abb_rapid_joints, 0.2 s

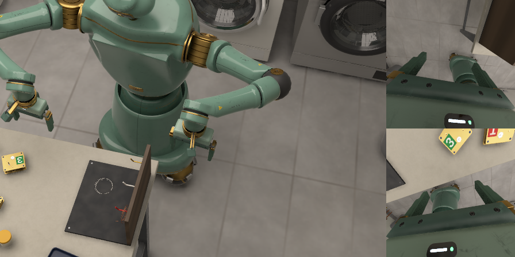R joints 123 44 -89 104 144 -121 103, 534 -200 126, 0 0 -100, 0 -100 0, 110. L joints 150 62 -112 109 155 -121 87, 487 319 178, 0 0 -100, 0 -100 0, 110. Torso joints 153. Camera 1334 516 1659, -53 -12 -84, -32 95 6
T_ROB_R: MoveAbsJ [122.6,43.5,-89.3,103.8,143.9,-120.8,102.5], vmax, fine, tool0;
T_ROB_R: g_MoveTo 110.0;
T_ROB_L: MoveAbsJ [149.8,61.5,-111.9,109.4,154.5,-121.4,87.5], vmax, fine, tool0;
T_ROB_L: g_MoveTo 110.0;
Set_torso [152.9];

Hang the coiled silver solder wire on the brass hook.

T_ROB_R: MoveAbsJ [122.7,43.5,-89.3,103.8,144.0,-120.9,102.6], vmax, fine, tool0;
T_ROB_L: MoveAbsJ [149.9,61.5,-111.9,109.4,154.7,-121.5,87.5], vmax, fine, tool0;
T_ROB_L: g_MoveTo 106.0;
